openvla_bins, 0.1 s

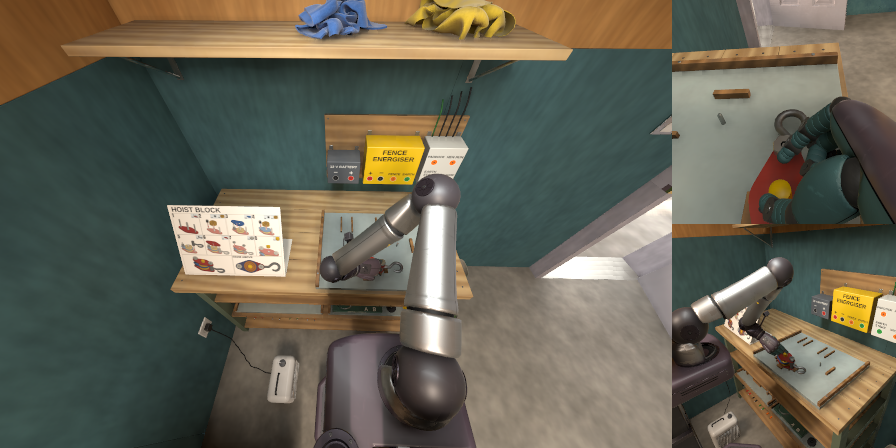R 131 134 860, 14 -4 99, 97 20 -13, 18, tips 15 24 125, 15 70 126, 7 44 71, -10 40 63, -22 40 56. Base. Camera 866, 0 -63 -78

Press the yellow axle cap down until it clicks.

128 128 128 128 128 128 48 128 128 128 128 128 128 128 128 128 128 128 129 128 128 128 128 128 128
